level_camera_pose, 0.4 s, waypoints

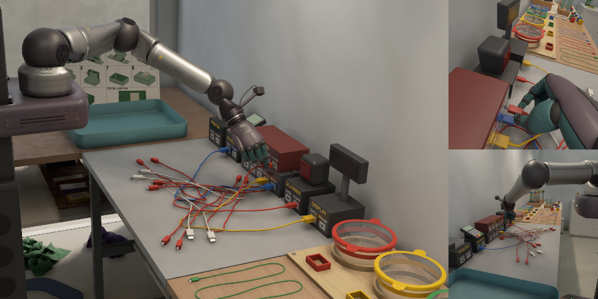R 139 699 1722, 39 91 14, 34 0 -94, 2, tips 15 35 125, 16 59 125, 6 45 64, -10 43 56, -22 42 51. Base. Camera 799, 1 36 93, 100 -4 0
R535675680539591514534500406002t500500500i500500500m500500500r500500500l500500500 B500500500

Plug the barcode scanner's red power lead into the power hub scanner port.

R536675681539591514534500406000t503511497i502489497
